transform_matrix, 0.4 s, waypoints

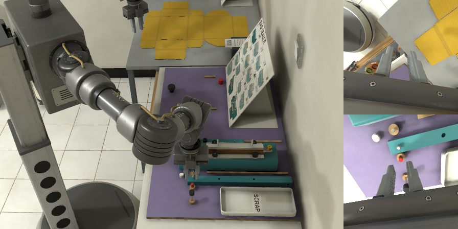R 314 -499 884, 0 0 -100, 85 -53 1, 22. L 510 341 985, 0 0 -100, 99 11 0, 28. Base. Camera -142 -1332 1973, 33 68 -65, 88 -47 -6
right matrix: 0.532 0.847 0.004 0.314 0.847 -0.532 -0.005 -0.499 -0.002 0.006 -1.000 0.884; gripper: 0.022
left matrix: -0.114 0.993 0.001 0.510 0.993 0.114 0.001 0.341 0.001 0.002 -1.000 0.985; gripper: 0.028
base: 0.000 0.000 0.000

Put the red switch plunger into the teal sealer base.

right matrix: 0.522 0.853 -0.007 0.314 0.853 -0.522 0.001 -0.499 -0.003 -0.006 -1.000 0.840
left matrix: -0.114 0.994 0.002 0.510 0.994 0.114 0.001 0.340 0.001 0.002 -1.000 0.985
